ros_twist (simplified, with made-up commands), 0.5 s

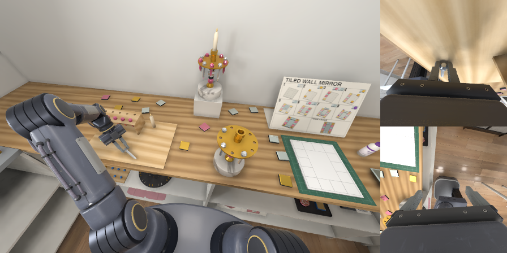R 118 -483 1193, 0 0 -100, -98 -21 0, 110. L 387 409 877, -25 -44 -86, 87 -50 0, 19. Base. Head 8 49. Camera 48 11 1504, 65 9 -75, 14 -99 0

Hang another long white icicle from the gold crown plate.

right_twist: {linear: {x: 0.000, y: 0.001, z: 0.000}, angular: {x: 0.00, y: 0.00, z: 0.00}}
right_gripper: {position: 0.110}
left_twist: {linear: {x: 0.010, y: -0.078, z: 0.134}, angular: {x: 0.19, y: -0.14, z: -0.43}}
left_gripper: {position: 0.015}
cmd_vel: {linear: {x: 0.000, y: 0.000}, angular: {z: 0.000}}
head: {pan: 0.00, tilt: 0.00}
